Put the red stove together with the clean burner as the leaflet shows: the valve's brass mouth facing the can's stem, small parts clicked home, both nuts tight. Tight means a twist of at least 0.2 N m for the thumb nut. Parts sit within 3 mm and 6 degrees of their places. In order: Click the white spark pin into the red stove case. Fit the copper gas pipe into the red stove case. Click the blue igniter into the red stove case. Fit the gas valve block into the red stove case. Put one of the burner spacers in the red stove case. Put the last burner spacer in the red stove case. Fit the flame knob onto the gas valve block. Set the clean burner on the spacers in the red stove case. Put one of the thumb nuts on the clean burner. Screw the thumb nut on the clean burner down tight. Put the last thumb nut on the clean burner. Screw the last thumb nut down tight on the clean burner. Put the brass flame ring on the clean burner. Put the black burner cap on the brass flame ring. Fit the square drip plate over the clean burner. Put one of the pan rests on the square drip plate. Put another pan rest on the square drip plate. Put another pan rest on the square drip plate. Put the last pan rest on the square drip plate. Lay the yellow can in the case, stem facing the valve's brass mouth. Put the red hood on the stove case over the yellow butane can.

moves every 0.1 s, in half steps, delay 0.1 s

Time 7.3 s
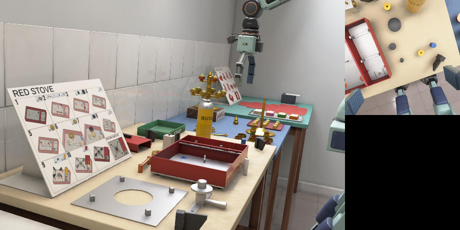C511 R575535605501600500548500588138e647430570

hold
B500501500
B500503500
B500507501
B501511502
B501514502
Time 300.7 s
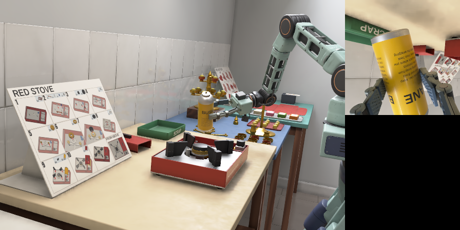C511 R549568643410533473540544419065e619470617

R493474446560476483500
R495480445557474481500
R492484444555470482500
R492486442553468481500
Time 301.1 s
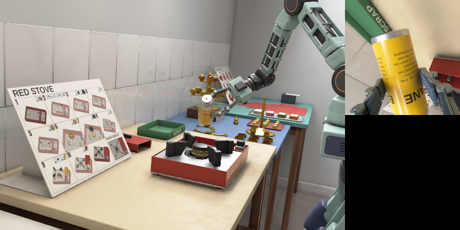C511 R548564631421557476561565455065e617452599

R493488441550466480500
R493490441550462480500
R493494441546458479500
R493496441543456478500
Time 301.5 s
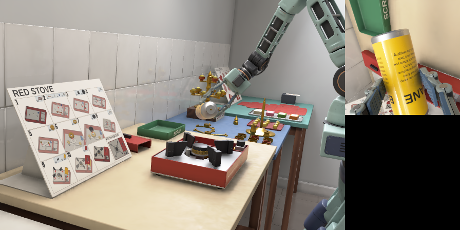C511 R546562618439577482578562500065e617441581

R493496439541454476500
R493496439538454475500
R493498441534452474500
R493500441531450473500
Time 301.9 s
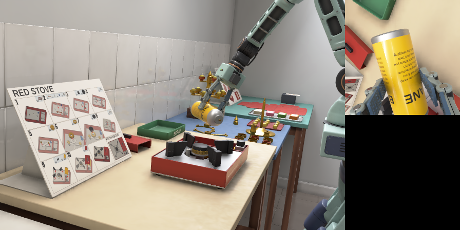C511 R545562606458590488581544540065e617438571

R494504443529448472500
R494506443525448473500
R496508449519452473500
R496512455515456476500
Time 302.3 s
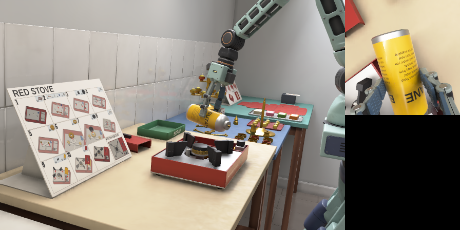C511 R543563593484599496561513578063e611438558

R496516463512462479500
R499518471507470483500
R499516484504478486500
R500512494503486491500
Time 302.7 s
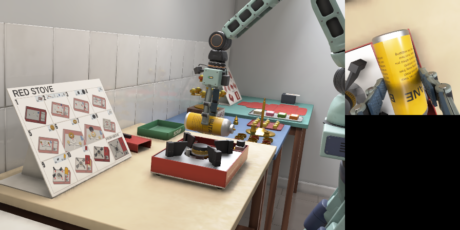C511 R543567587499600500541500591063e604441555

hold
R500500500500498500500
hold
R500498500
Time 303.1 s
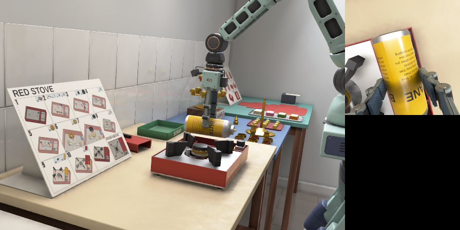C511 R543568587500600501538499592063e603442555

hold
R499504498501500502500
R499512498501500504500
R499524498
R500532500
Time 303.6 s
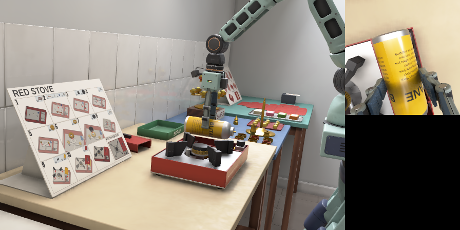C511 R543570587499600501539499592063e602443555

R502534499
R502530499
R500524500e482512495
R498518501e486510496
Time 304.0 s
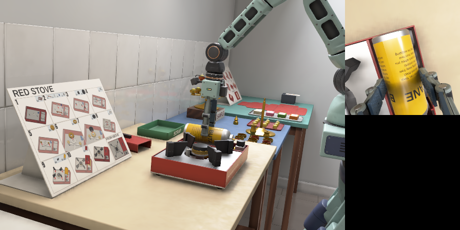C511 R543578586499600501539499592063e598446555

R500510500
hold
hold
R499496498
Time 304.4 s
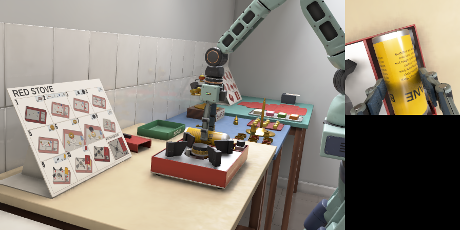C511 R543580587499600501539499592063e597447555

R499498498
R497500499
R498504501500498500500
R500506500
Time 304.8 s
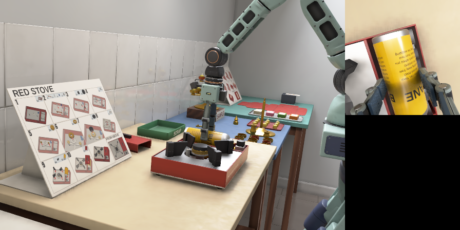C511 R543580586499600501539499592063e597447555

R500508500
R500510500
R500510500
R500510500
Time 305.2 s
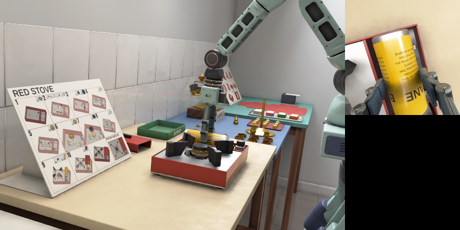C511 R542583586499600501538499593063e595448556

R502508499
R500508500
R500506500
hold
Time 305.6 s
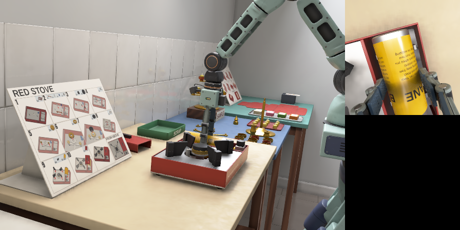C511 R542585586499600501538499593063e594449556

hold
hold
hold
R500500500500500500510
R500500500500500500503
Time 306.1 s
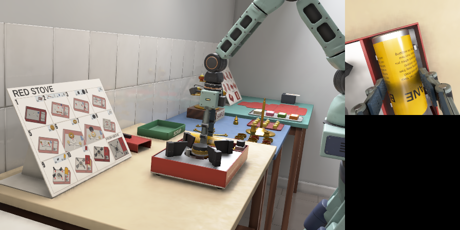C511 R542585586499600501538499593063e594449556

R502496499
R502476499
R500458500501498502500
R492446502503486503500
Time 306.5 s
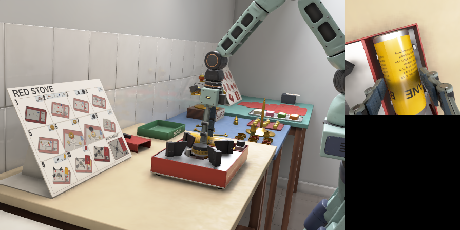C511 R542582586498600501538499593066e595448556

R484448503503472503500
R465460507506454504500
R447476513508442506500
R439486513511436507500
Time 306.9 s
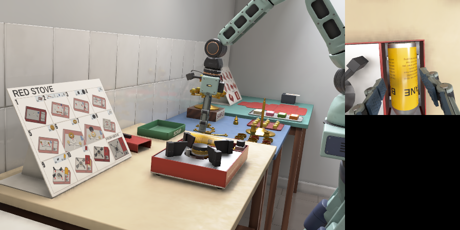C511 R537572588494600504512497599066e601444556

R437490514513434506500
R437494512515434506500
R437496512515436506500
R437496514515436506500
